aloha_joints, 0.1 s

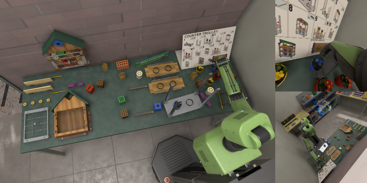R joints 25 32 64 -68 51, 558 -515 73, -1 -1 -100, 51 -86 1, 70, tips 15 4 124, 24 89 125, 6 89 125, -10 40 66. Torso joints 747. Base. Camera 120 377 1381, 35 -16 -92, -42 -91 -1
[0.443, 0.557, 1.110, -1.180, 0.890, 0.73, 0.015, 0.004, 0.124, 0.024, 0.089, 0.125, 0.006, 0.089, 0.125, -0.010, 0.040, 0.066, 0.747, 0.000, 0.000, 0.000]

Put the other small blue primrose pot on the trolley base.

[0.441, 0.545, 1.051, -1.111, 0.886, 0.72, 0.015, 0.004, 0.124, 0.023, 0.089, 0.125, 0.006, 0.089, 0.125, -0.010, 0.040, 0.066, 0.747, 0.000, 0.000, 0.000]
